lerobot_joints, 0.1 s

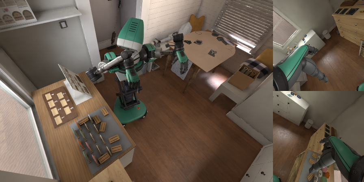R joints 118 44 -65 93 -97 107 -134, 462 -182 575, 0 0 -100, 100 0 0, 72, tips 15 -12 123, 15 105 124, 6 44 75, -10 40 66, -21 39 60. L joints 113 42 -54 93 78 -115 44, 447 196 593, 0 0 -100, -100 0 0, 96, tips 15 12 123, 21 -106 124, 4 -106 125, -13 -107 122, -28 -104 102. Torso joints 340. Base. Camera 966 -472 1268, -52 32 -79, 45 89 6
{"right_j1.pos": 118.1, "right_j2.pos": 44.2, "right_j3.pos": -65.5, "right_j4.pos": 93.3, "right_j5.pos": -97.3, "right_j6.pos": 106.9, "right_j7.pos": -133.6, "right_grip.pos": 75, "right_thumb_x.pos": 15.1, "right_thumb_y.pos": -12.3, "right_thumb_z.pos": 123.0, "right_index_x.pos": 15.1, "right_index_y.pos": 105.4, "right_index_z.pos": 123.7, "right_middle_x.pos": 6.1, "right_middle_y.pos": 43.6, "right_middle_z.pos": 74.5, "right_ring_x.pos": -9.9, "right_ring_y.pos": 40.2, "right_ring_z.pos": 66.1, "right_little_x.pos": -21.1, "right_little_y.pos": 38.6, "right_little_z.pos": 60.1, "left_j1.pos": 112.8, "left_j2.pos": 42.0, "left_j3.pos": -53.8, "left_j4.pos": 92.9, "left_j5.pos": 77.5, "left_j6.pos": -114.9, "left_j7.pos": 44.1, "left_grip.pos": 100, "left_thumb_x.pos": 15.0, "left_thumb_y.pos": 12.0, "left_thumb_z.pos": 123.1, "left_index_x.pos": 21.1, "left_index_y.pos": -105.7, "left_index_z.pos": 124.2, "left_middle_x.pos": 4.0, "left_middle_y.pos": -106.2, "left_middle_z.pos": 125.3, "left_ring_x.pos": -12.5, "left_ring_y.pos": -106.9, "left_ring_z.pos": 121.5, "left_little_x.pos": -28.1, "left_little_y.pos": -104.4, "left_little_z.pos": 102.2, "t1.pos": 339.7, "forward.pos": 0.0, "left.pos": 0.0, "turn_left.pos": 0.0}

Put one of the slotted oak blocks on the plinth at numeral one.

{"right_j1.pos": 117.5, "right_j2.pos": 44.7, "right_j3.pos": -65.3, "right_j4.pos": 93.5, "right_j5.pos": -97.1, "right_j6.pos": 106.5, "right_j7.pos": -132.4, "right_grip.pos": 75, "right_thumb_x.pos": 14.9, "right_thumb_y.pos": -12.0, "right_thumb_z.pos": 123.1, "right_index_x.pos": 15.0, "right_index_y.pos": 105.7, "right_index_z.pos": 124.2, "right_middle_x.pos": 6.1, "right_middle_y.pos": 43.7, "right_middle_z.pos": 74.2, "right_ring_x.pos": -9.7, "right_ring_y.pos": 40.3, "right_ring_z.pos": 66.9, "right_little_x.pos": -20.8, "right_little_y.pos": 38.6, "right_little_z.pos": 59.9, "left_j1.pos": 112.7, "left_j2.pos": 42.0, "left_j3.pos": -53.8, "left_j4.pos": 93.0, "left_j5.pos": 77.5, "left_j6.pos": -114.9, "left_j7.pos": 44.1, "left_grip.pos": 100, "left_thumb_x.pos": 15.0, "left_thumb_y.pos": 12.0, "left_thumb_z.pos": 123.1, "left_index_x.pos": 21.1, "left_index_y.pos": -105.7, "left_index_z.pos": 124.2, "left_middle_x.pos": 4.0, "left_middle_y.pos": -106.2, "left_middle_z.pos": 125.3, "left_ring_x.pos": -12.5, "left_ring_y.pos": -106.9, "left_ring_z.pos": 121.5, "left_little_x.pos": -28.1, "left_little_y.pos": -104.4, "left_little_z.pos": 102.2, "t1.pos": 339.7, "forward.pos": 0.0, "left.pos": 0.0, "turn_left.pos": 0.0}
